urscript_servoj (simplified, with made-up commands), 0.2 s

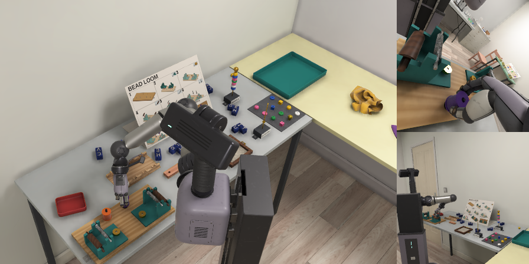R joints 137 84 25 123 -59 -57 -75, 330 -194 857, 0 0 -100, -11 99 0, 23, tips 13 21 104, 20 56 105, 5 56 105, -8 36 47. Torso joints 740. Base. Camera 105 845 2210, -2 -73 -68, -100 -3 7
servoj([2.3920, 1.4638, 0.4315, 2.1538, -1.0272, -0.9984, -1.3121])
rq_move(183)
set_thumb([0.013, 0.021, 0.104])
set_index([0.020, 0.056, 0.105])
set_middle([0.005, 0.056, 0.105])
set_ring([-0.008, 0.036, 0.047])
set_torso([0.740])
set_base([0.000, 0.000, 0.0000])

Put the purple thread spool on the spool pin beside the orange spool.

servoj([2.3572, 1.4385, 0.4181, 2.1426, -1.0204, -0.9513, -1.3417])
rq_move(229)
set_thumb([0.013, 0.032, 0.102])
set_index([0.019, 0.049, 0.103])
set_middle([0.005, 0.051, 0.103])
set_base([0.000, 0.000, -0.0001])
